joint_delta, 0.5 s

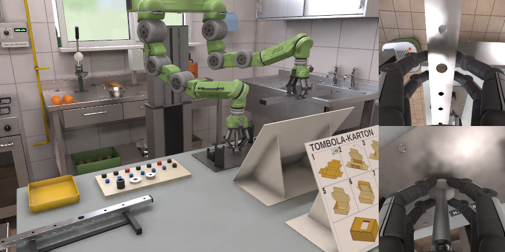R joints -15 12 44 41 140 118 -85, 566 -65 43, 0 0 -100, -50 -87 0, 14, tips 20 -14 146, 18 15 145, -18 16 145, -18 -17 145. L joints 18 10 74 29 119 148 -84, 556 352 216, 0 0 -100, 99 -10 0, 33, tips 18 24 146, 18 -25 146, -18 -25 146, -18 24 146. Torso joints 844. Base. Camera 1503 -952 554, -79 54 -31, 57 82 -1

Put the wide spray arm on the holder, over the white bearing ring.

R500487544502471550467512t499491500i500508500m500508500r500492500 L474473533504482521509486t500472488i500539480m500539482r500461480 B500500500
